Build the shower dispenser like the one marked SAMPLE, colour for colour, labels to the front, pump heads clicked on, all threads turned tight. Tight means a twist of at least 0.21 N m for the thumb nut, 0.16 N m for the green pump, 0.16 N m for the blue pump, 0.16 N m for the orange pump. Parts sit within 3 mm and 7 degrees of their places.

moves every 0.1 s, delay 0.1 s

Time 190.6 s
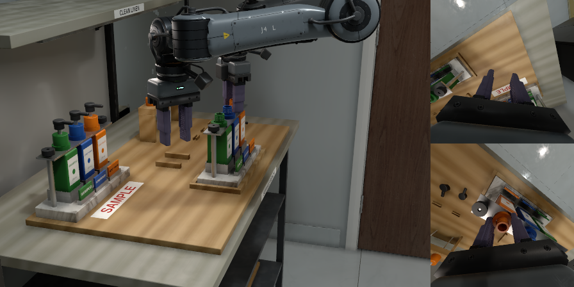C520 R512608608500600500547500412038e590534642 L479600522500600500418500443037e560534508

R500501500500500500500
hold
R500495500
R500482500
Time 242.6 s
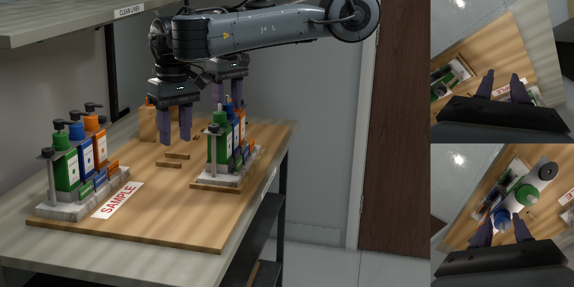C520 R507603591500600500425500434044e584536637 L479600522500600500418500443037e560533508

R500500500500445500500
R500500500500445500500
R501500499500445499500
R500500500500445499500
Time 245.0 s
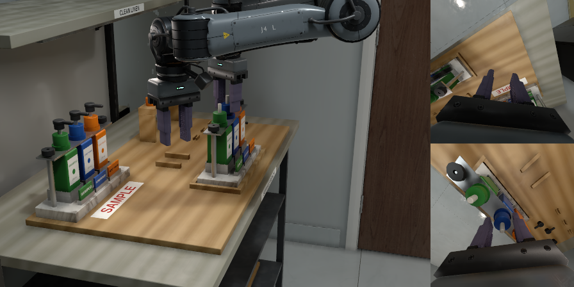C520 R508603591500600500431500573044e573537635 L479600522500600500418500443037e560533508

R501500500500500500500
hold
R500500500500500500482
hold
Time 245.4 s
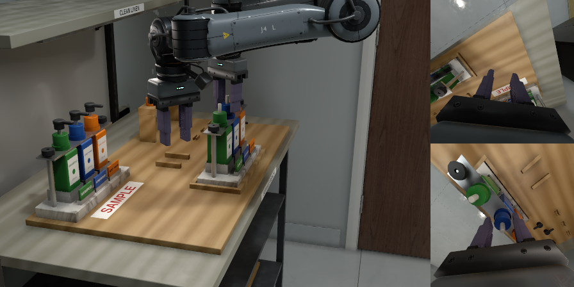C520 R508603591500600500431500572044e573537636 L479600522500600500418500443037e560533508

hold
hold
hold
hold
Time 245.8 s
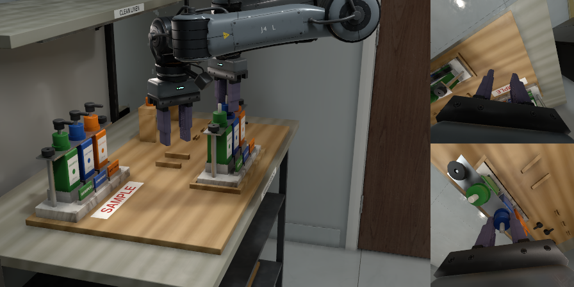C520 R508603591500600500431500572032e573537636 L479600522500600500418500443037e560533508

R500500500500508500492
R500500500500521500500
R500500500500534500500
R500500500500546500500
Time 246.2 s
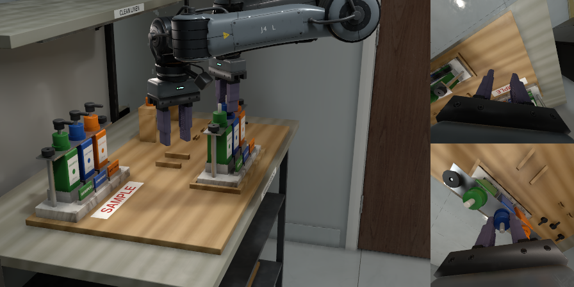C520 R508603591500600500448500585032e574537635 L479600522500600500418500443037e560533508

R500500500500552500500
R500500500500553500500
R500500500500554500500
R500500500500554500500
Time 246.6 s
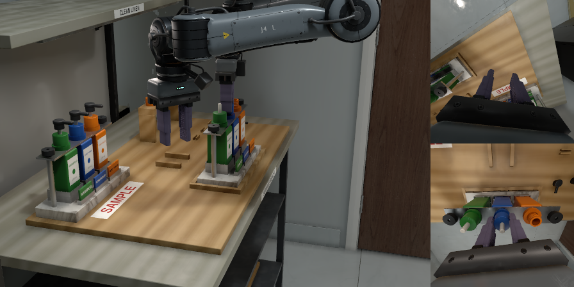C520 R507603591500600499523500597032e580537636 L479600522500600500418500443037e560533508

R501500500501554500500
R500500500500554500500
R500500500500554500500
R500501500500554500500
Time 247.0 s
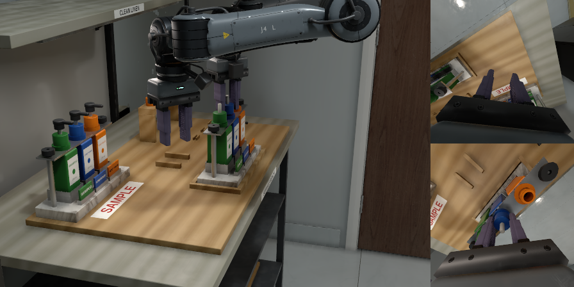C520 R508603591500600499587500549032e583536637 L479600522500600500418500443037e560533508

R500500500501553500500
R500500500500554500500
R500500500500554500500
R500500500500554500500
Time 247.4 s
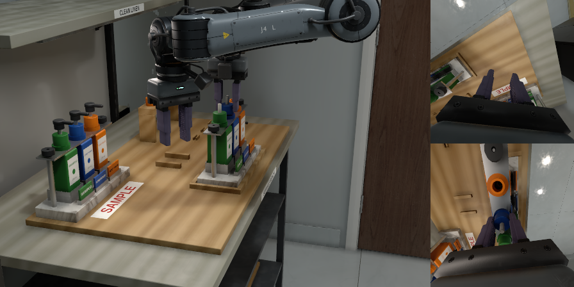C520 R508603591499600500595500469032e585536637 L479600522500600500418500443037e560533508

R500500500500554500500
R500501501500554499500
R500501500500554499500
R501500500500553500500
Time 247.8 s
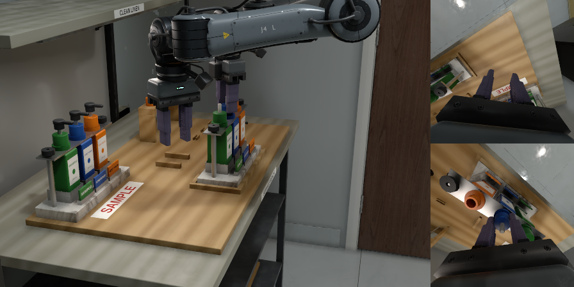C520 R507604591500600500542500409032e585536636 L479600522500600500418500443037e560533508

R501500500500554500500
R500500500500554500500e492502489
R500500500500554499500
R500500500500553499500
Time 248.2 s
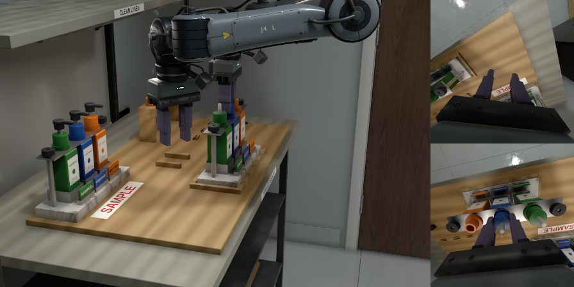C520 R508604591499600500462500408032e583537633 L479600522500600500418500443037e560533508

R500500500500554500500
R500501499500554500500
R500501500500553500500e494501489
R500500500500553500500e497501497
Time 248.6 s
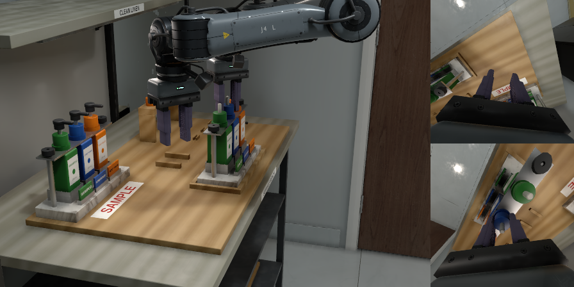C520 R508604591500600500406500465032e579537627 L479600522500600500418500443037e560533508

R500500500500551500500e501500500
R500500500500547500500e500499501
R500500500500544500500e500500502
R500500501500543500500e500500501
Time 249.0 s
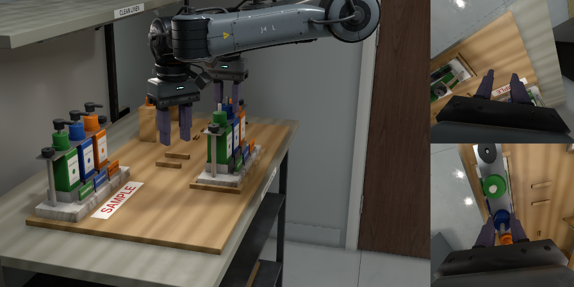C520 R508604591500600500407500537033e579537626 L479600521500600500418500443037e560533508

R501500501500545500500e499500498
R500500500500544500500e500500498
R500500499500534500500e500500500
R500500500500517500500
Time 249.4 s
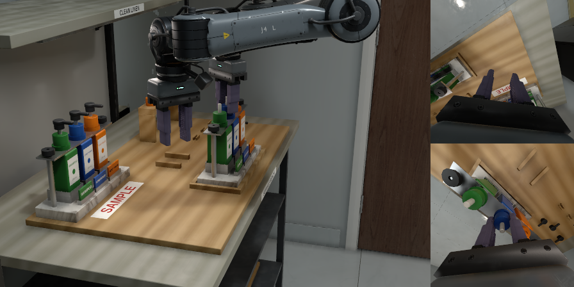C520 R508604591500600500445500584033e579537626 L479600522500600500418500443037e560534508

R500500500500506500500
hold
hold
R500500500500502500516
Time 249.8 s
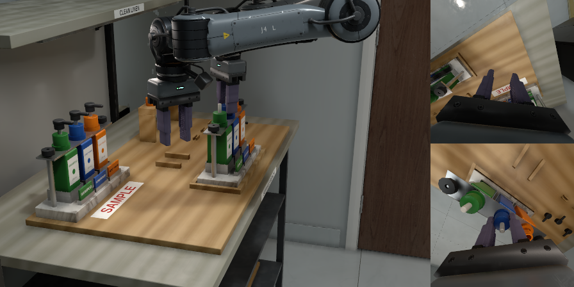C520 R508604591500600500452500588032e579537626 L479600522500600500418500443037e560534508

hold
hold
hold
hold
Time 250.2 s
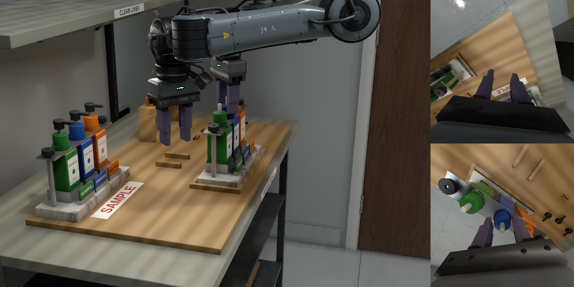C520 R508604591500600500453500588048e579537626 L479600522500600500418500443037e560534508

hold
R500500500500495500500
R500500500500487500500
R500500500500477500500
